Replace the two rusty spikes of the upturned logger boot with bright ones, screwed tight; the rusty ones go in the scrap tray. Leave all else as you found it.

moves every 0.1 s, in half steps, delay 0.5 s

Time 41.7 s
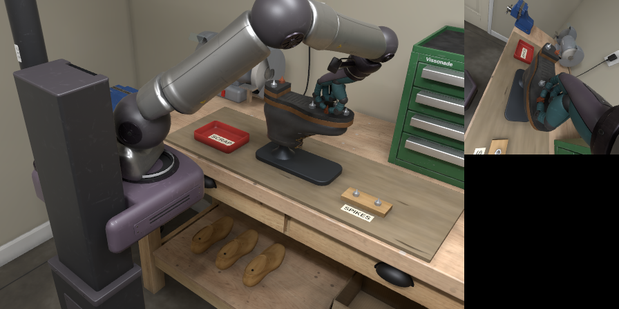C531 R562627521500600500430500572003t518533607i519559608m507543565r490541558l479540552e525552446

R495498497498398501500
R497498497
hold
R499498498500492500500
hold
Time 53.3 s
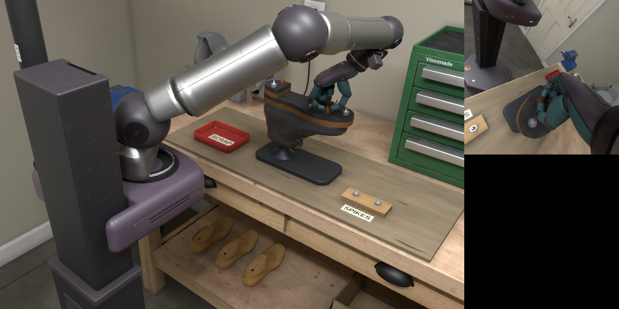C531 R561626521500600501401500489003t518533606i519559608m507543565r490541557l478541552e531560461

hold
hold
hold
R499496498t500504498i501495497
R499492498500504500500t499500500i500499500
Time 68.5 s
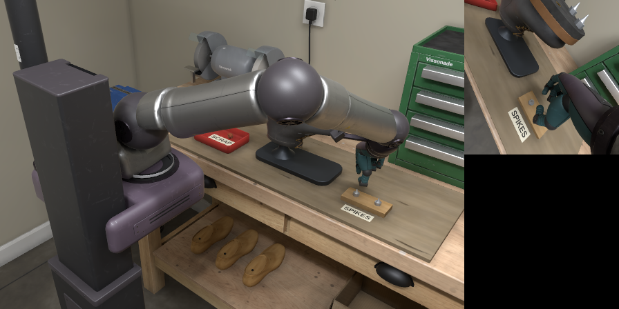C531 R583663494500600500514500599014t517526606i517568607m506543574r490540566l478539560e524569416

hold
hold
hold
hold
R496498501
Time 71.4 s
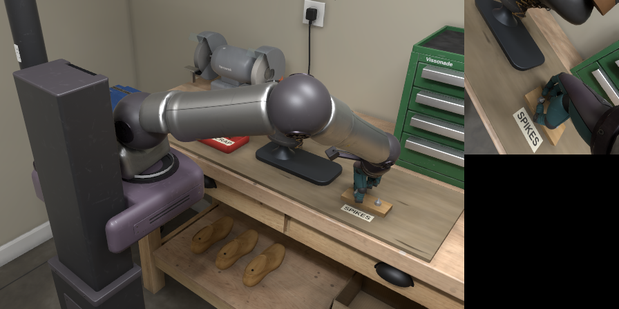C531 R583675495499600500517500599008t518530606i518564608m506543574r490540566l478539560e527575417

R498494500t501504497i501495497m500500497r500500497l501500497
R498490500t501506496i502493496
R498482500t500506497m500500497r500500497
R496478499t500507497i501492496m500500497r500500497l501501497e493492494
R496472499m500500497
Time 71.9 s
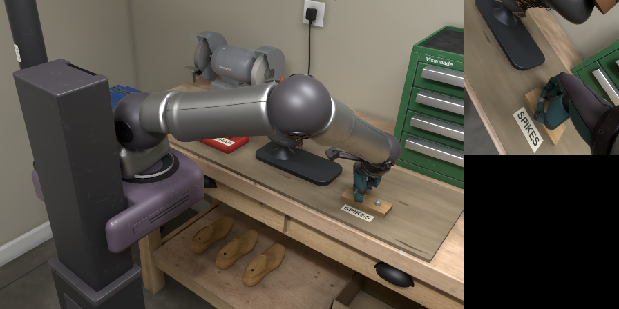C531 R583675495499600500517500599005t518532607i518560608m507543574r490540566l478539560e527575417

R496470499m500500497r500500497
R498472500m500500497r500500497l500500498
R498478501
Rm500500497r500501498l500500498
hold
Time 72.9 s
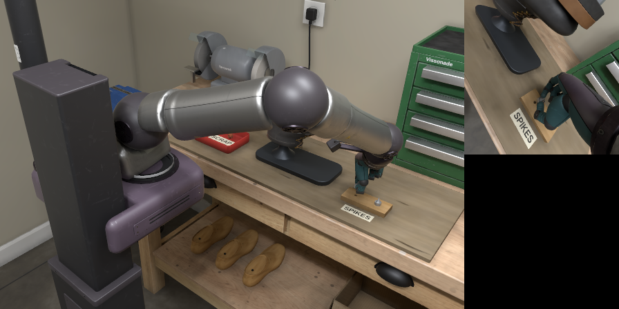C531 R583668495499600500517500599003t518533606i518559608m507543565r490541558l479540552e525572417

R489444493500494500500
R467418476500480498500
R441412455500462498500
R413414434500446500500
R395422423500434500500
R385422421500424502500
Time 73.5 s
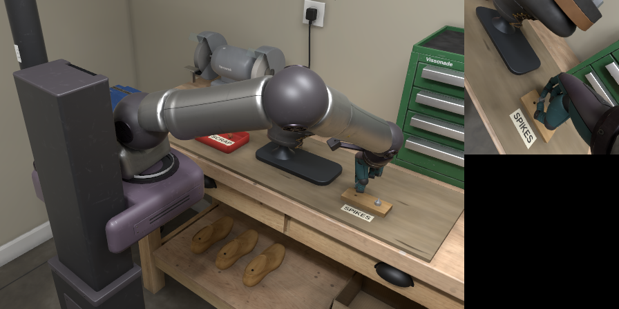C531 R582664495499600500515500599004t518533606i519559608m507545563r490542556l478542551e524570417

R381418430500418502500e438480448
R385404456500414502500e452474470
R392392486500412502500
R417384529500412502500
R443384567500412502500
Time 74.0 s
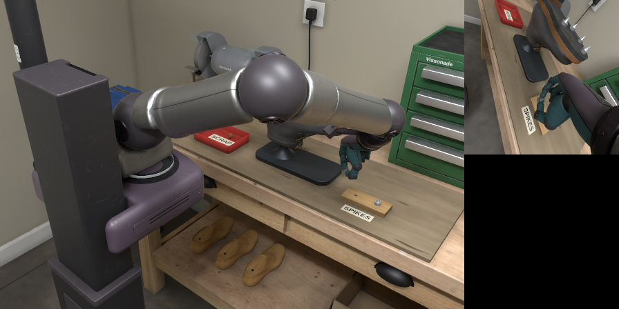C531 R565648482501600500477500597004t518533606i519559608m507545563r490542556l478542551e513563406

R480398602500412502500
R509418626500412502500
R535440638500414502500
R550458642500420502500
R558472637500426502500
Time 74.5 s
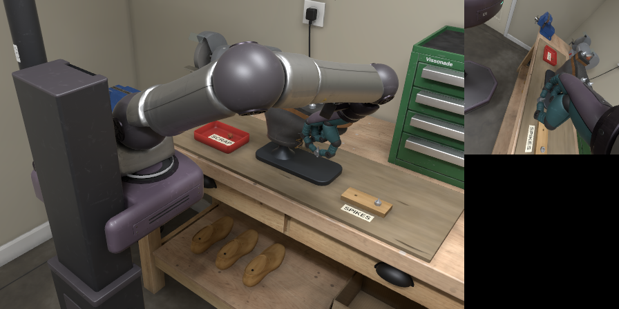C531 R549629482501600500431501573004t518533606i519559608m507545563r490542556l478542551e508557406

R555482624500434500500
R541498594500450500500
R524512561500468498500
R513518532500482498500
R506516516
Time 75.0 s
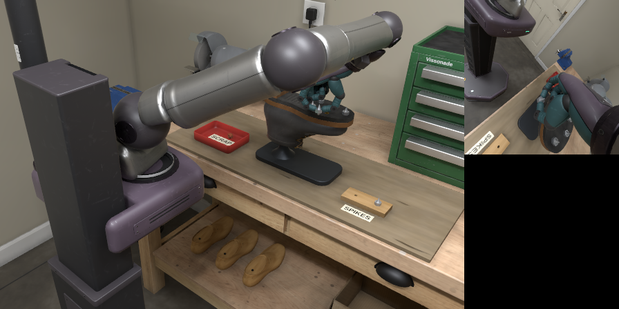C531 R556616510499600500402499520004t518533606i519559608m507545563r490542556l478542551e529562435

hold
R499506504498498500500
hold
R498500500
hold
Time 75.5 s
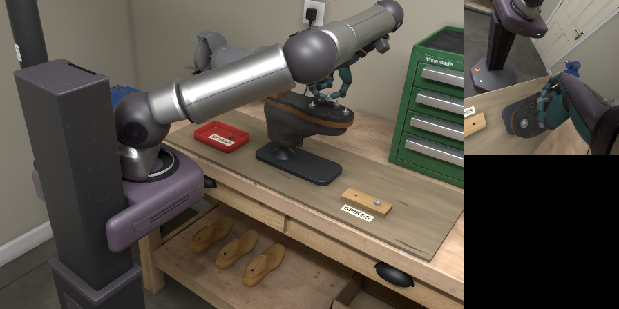C531 R561618520500600500400500501004t518533606i519559608m507545563r490542556l478542551e535568455

hold
hold
R496510499e503512495
R497520497
R497528497
R499528498
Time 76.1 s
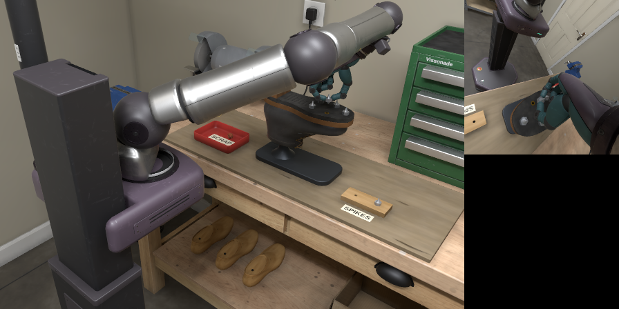C531 R561619521500600499400500500004t518533606i519559608m507545563r490542556l478542551e535568456

R496524499502498500500
R496518499502494500500
R496512499500488500500
R498508500500482500500e498496518
R498506500500480500500e497490522
R496504499500478500500
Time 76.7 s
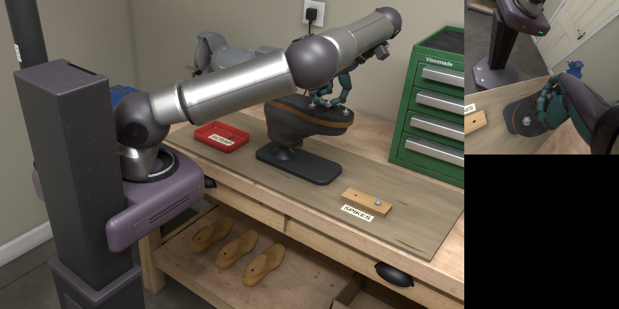C531 R561624521499600500400499500004t518533606i519559608m507545563r490542556l478542551e536571455

R496504499500478498500e495488521
R496502499500478498500
R496502499500484500500t500506497i501491494r500501500
R498500500500490500500
hold
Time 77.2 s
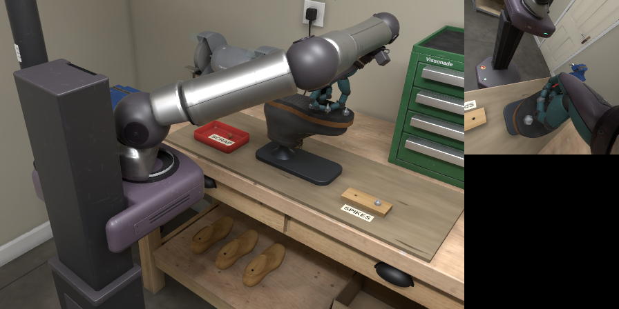C531 R561626521499600500401499489004t518533606i519559608m507545563r490542556l478542551e536571458

hold
hold
hold
hold
R498500500500528500500
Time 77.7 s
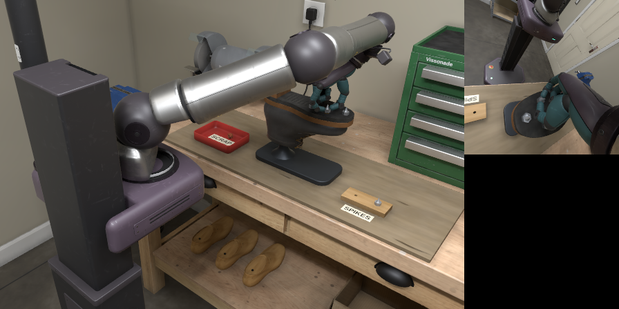C531 R561627521500600500402500479004t518533606i518559608m507545563r490543556l478542551e536570460

R498500500500554500500
R500498500500578500500
R500498500500590500500
R500498498500606500500
R500500498500624500500
R500498498500638500500
R501498496500644500500
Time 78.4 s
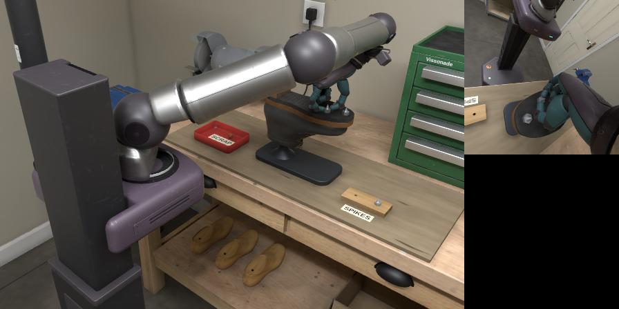C531 R561627521500600500400500500004t518533606i518559608m507545563r490543556l478542551e535569456

R501498496500648500500
R501498496502648500500
R499498496502648499500
R499500496500648498500
R497500495500644498500
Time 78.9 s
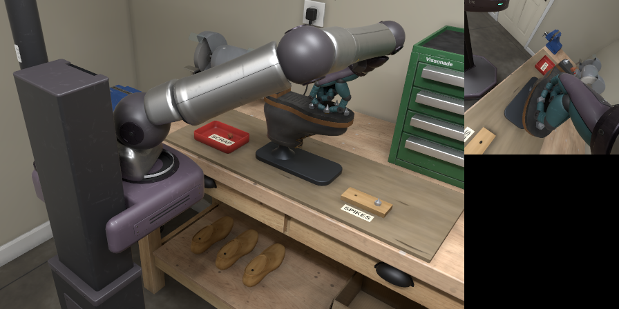C531 R562627521500600499424501565004t518533606i518559608m507545563r490543556l478542551e527559438

R495502495499638498500
R495500495500622498500
R495500495500604498500e395428629
R495500495500588498500
R495498495500576498500e428468604
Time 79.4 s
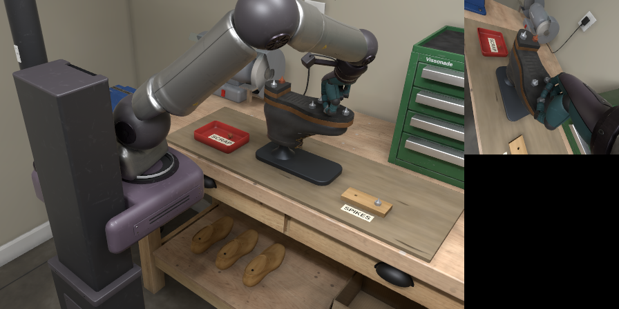C531 R562627520499600499514501599004t518533606i518559608m507545563r490543556l478542551e506536435

R497498497499556498500
R497498497
hold
hold
hold
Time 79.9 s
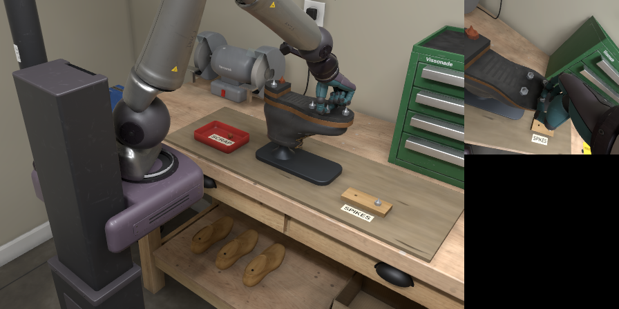C531 R562627520499600500581501558004t518533606i518559607m507545563r490543556l478542551e486521459

hold
R497496497t500505498i502492496
R497490497500498500500t500502499i501497498
R497480497t500499500i500501500
R498472500500492500500t500496501i499503500
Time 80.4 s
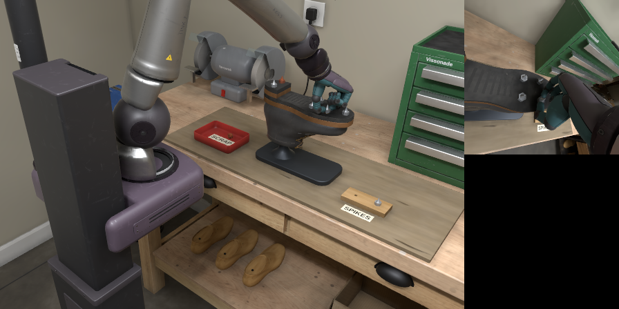C531 R562627520500600500589500546004t518533606i518559608m507545563r490543556l478542551e482520465

R498474500500472500500t500494502i499505500
R500484500500452500500t500494500i499507500m500499504r500500503l500499501e530510443
R502494500500436500500m500498507r500498506l501498505e549520425
R502498500500422500500t499499499m500498508r500499504l500499504
R500498502502400500500t499500500m500500506r500498505l501499506
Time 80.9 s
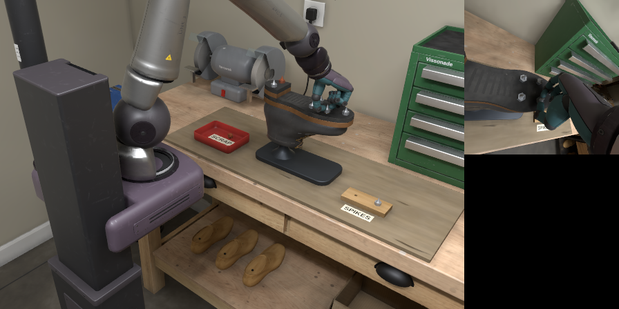C531 R562625519500600500589500546006t518532606i518560608m507545563r490543556l478542551e481520464

R500494502502382500500m500500504r500498504
R501492502504368501500l501499504
R502492500504362499500m500500502r500500502l500500502
R500496500504360501500l500500501
R498498501504360501500r500500501
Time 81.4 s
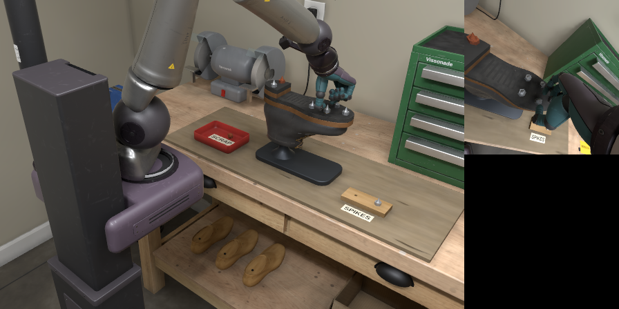C531 R562624520499600498562502578014t517527606i517567608m507543571r490541562l478540555e490524450

R498500501502360500500
R496502501500360500500
R496502501500360500500
R494502501498360501500
R492500500498362501500
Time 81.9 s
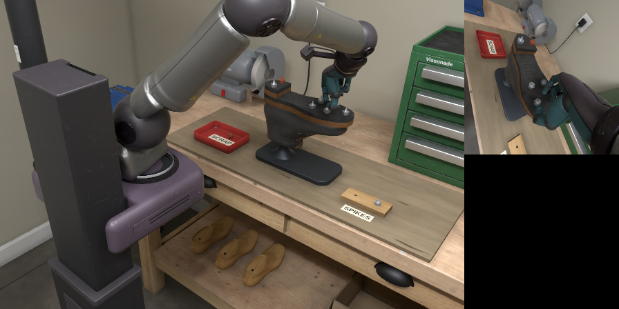C531 R562622521500600500477500597014t517527606i517567608m507543574r490540566l479539559e514544433

R492500500498366501500
R492498500498376500500
R492500500498386500500e503504597
R494504501496408499500e485478587
R494514501496436499500
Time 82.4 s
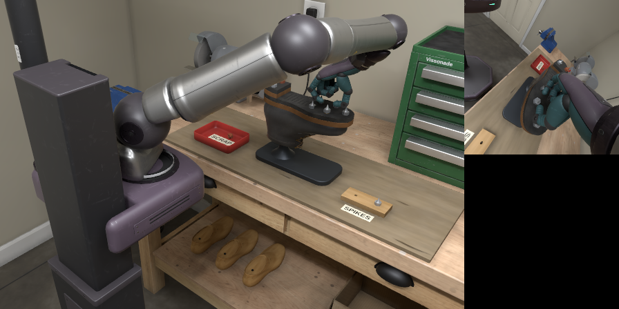C531 R562622521500600501408500538014t517527606i517567608m507543574r490540566l479539559e531561448

R496518501498462500500
R498520500498478500500
R499516498
hold
hold
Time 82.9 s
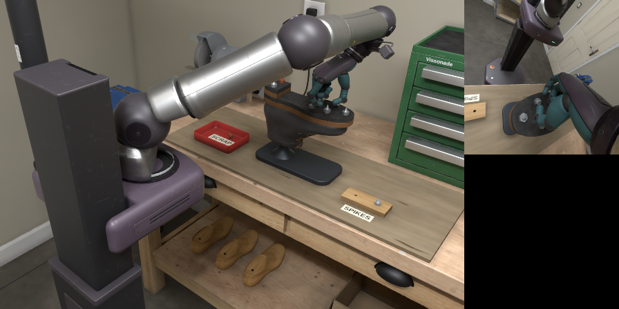C531 R561623521500600501405500468014t517527606i517567608m507543574r490540566l479539559e532562465

R498500500
hold
hold
hold
Rt500505500i500495500
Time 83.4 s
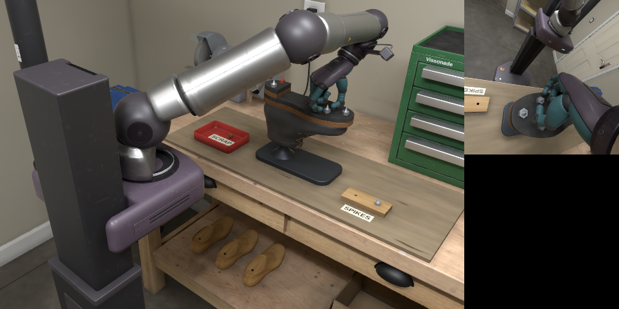C531 R561626521500600500409500459014t517527606i517567608m507543574r490540566l479539559e532562467

R496500499
Ri501495500
Ri501495500
Rt500501500i500495500
Rt500502500i500495500
Rt500503500i500500499
R498500500500506500500t500500499i500498499
R500500500500542500500t501503497i501495497m500500498r500501498l500500499
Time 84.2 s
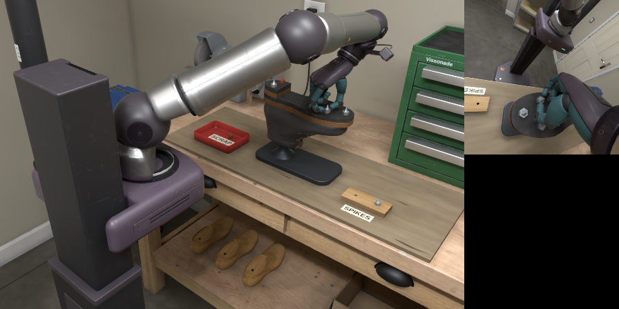C531 R561626521500600500409500459006t517531607i518561608m507543574r490540566l479539559e532562467

R500500500500582500500t501506496i501492496m500500497r500500497l500500497
R502500499500618498500t501507497i502492496m500500497r500500497l501500497
R502500499500634500500t501508497i502491496m500500497r500500497
R502500499500640500500m500500497r500500497l501501498
R503500497500642500500m500500497r500500497l500500498
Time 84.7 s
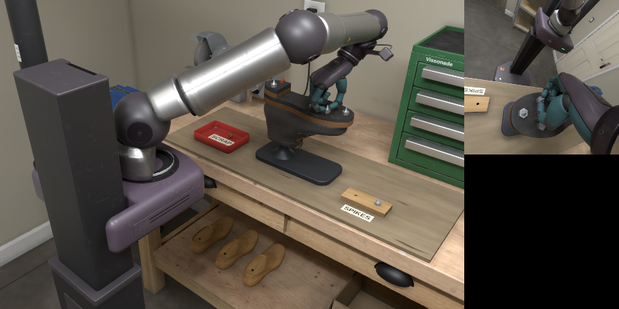C531 R561627521500600500407499463004t517532606i518559608m507543574r490540565l479539559e532562467

R501500496500642500500m500500497r500500497l500500498
R501500494500642500500m500500497r500500497l500500498
R499500494502642500500
R499500494502644500500i501491495m500500497r500501498l500501498
R498500493500644498500
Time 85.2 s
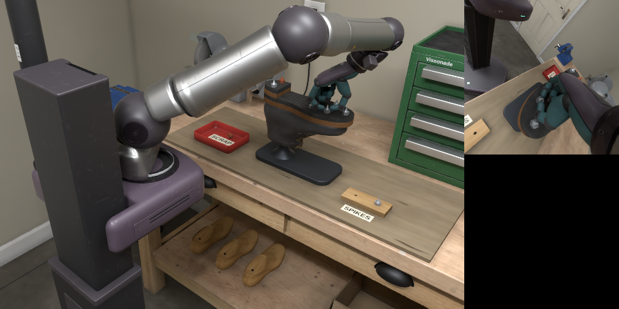C531 R562626521500600499415501553003t517533606i519559608m507544568r490540560l479540555e528555451

R497502495500642500500
R495502495499640498500m500501498r499501499l500501499
R495502495499636498500
R493502494499620498500
R493502496500602498500r500502499e408452599
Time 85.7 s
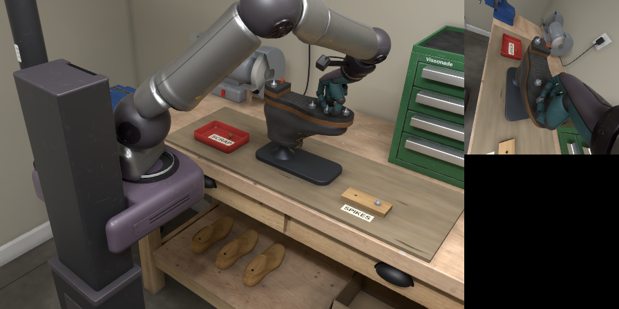C531 R563626521499600500485500599003t517533606i518559608m507544565r491541557l479541552e511538440

R495502497500584498500e425468591
R494500499500572498500
R494500499500552498500e454488563
hold
hold
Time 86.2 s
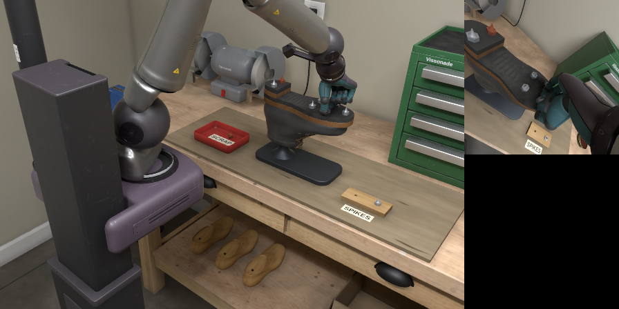C531 R563627520499600499570501571004t517533606i518559608m507545563r490542556l478542551e489523456

hold
hold
hold
R496498501t501505497i501493496
R496494501t500502499i500497499
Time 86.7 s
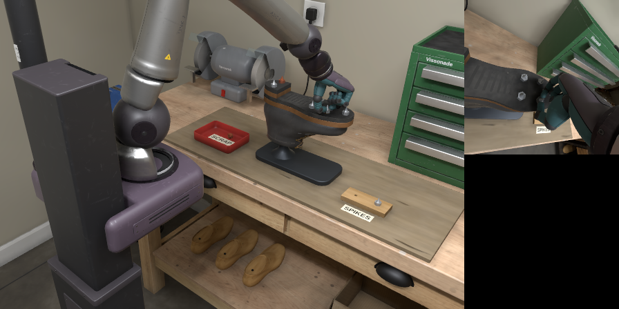C531 R562626519500600501587500549004t517533606i518559608m507545563r490543556l478542551e481520467

R496482501t500499500i500501500
R496472501500496500500t500496500i500503500
R498474500500478500500t500494500i500505499e500498473
R499484498500456500500t500494501i499508499m500499505r500498504l500500503e520504458
R500494498500438500500i499506500m500498507l500499503e540512446
R502498500500424500500t500499500m500499509r500498507l501498506
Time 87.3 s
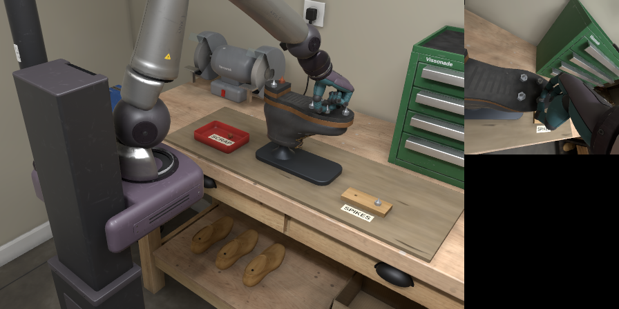C531 R562626520500600500587500549004t517533606i518559609m507545563r490543556l478542551e480520467

R501496502502404500500i500501500r500500504
R501496502502384500500m499501504r500500504l500500503
R501494502504370499500r500500502l500500502
R502494500504364499500m500500502r500500502
R500496500504362499500r500500502
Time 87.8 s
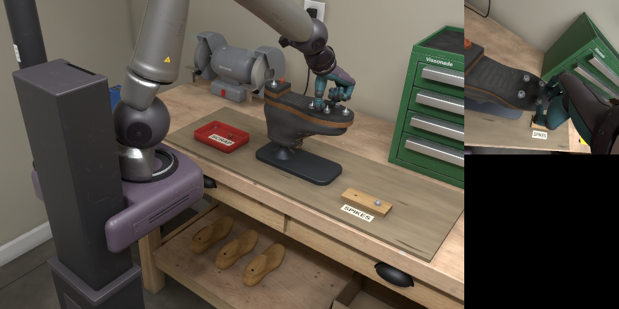C531 R562623520499600499567501574014t517526607i517568608m507543571r490541562l478540556e484521459

R498498500502362500500l500500501
R496500499502362500500r500499501
R496500499500362502500
R494500501500362502500
R494500501498362501500
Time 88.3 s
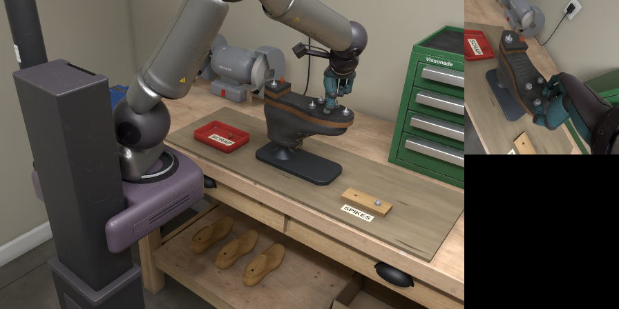C531 R562622521500600500496500600014t517527606i517568608m506543574r490541565l478540559e505533444

R494500501498362500500
R494500499498362500500
R492500498498362500500
R492502500498370500500
R494512501498396501500
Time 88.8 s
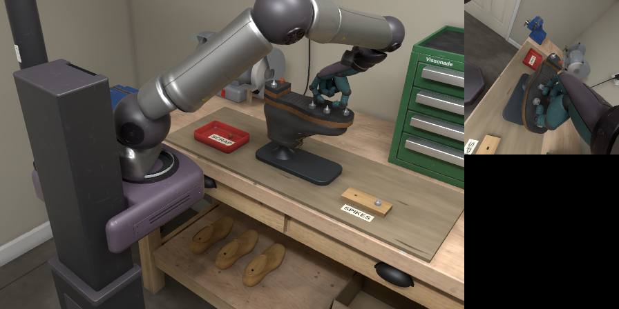C531 R562622521500600501417500556014t517527606i517568608m506543574r490540566l478540559e524550450

R494520501498426500500
R496524499498454500500
R496518499498472500500
R499512498
hold
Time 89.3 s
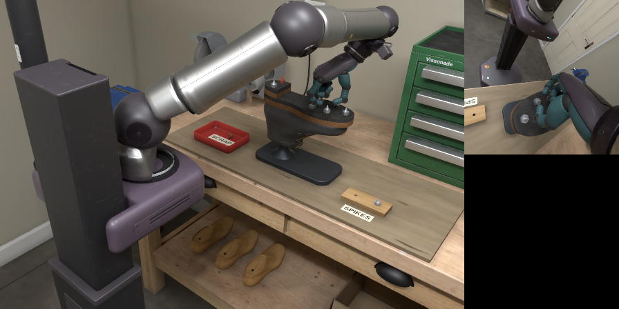C531 R561623521499600501406500466014t517527606i517568608m506543574r490540566l478540559e530558466

hold
hold
hold
hold
Rt501505500i501495500
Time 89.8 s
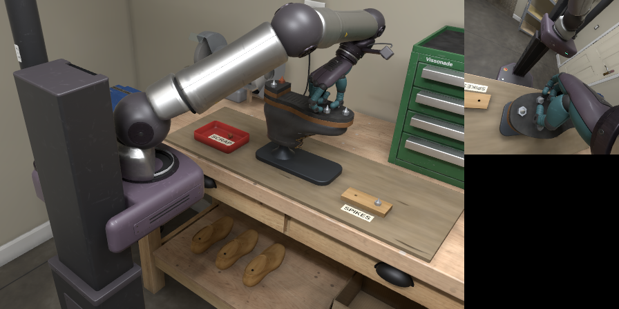C531 R561626521499600500413499451014t517527606i517568608m506543574r490540566l478540559e530560470

R496500499
Ri500495500
Ri500495500
Ri500495500
Rt500501500i501495500
Rt500503500i500499500
R498498500500506498500t500500499i500498499
R500500500500542498500t500503498i501496497m500500498r500500498l501500499
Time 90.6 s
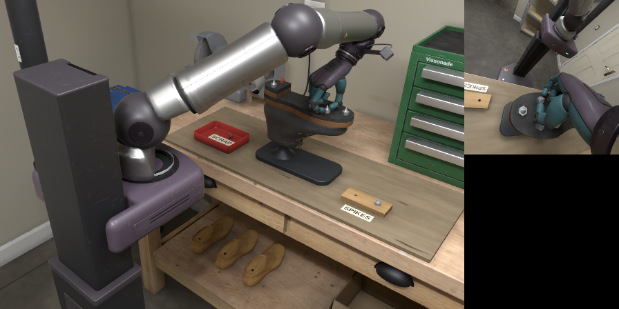C531 R561627521499600500413499451006t518532606i518562608m506543574r490540566l478540559e530560470

R500500500500586498500t501506497i502492496m500500497r500500497l501500497e506500456
R502500500500620500500t501507497m500500497r500500497
R502500499500638500500t500508497i501491496m500500497r500500497l501500497
R503500497500644502500t500508497m500500497r500500497
R503500497500646500500m500500497r500500497l500500498
R503500497502646500500m500500497r500500497l500500498
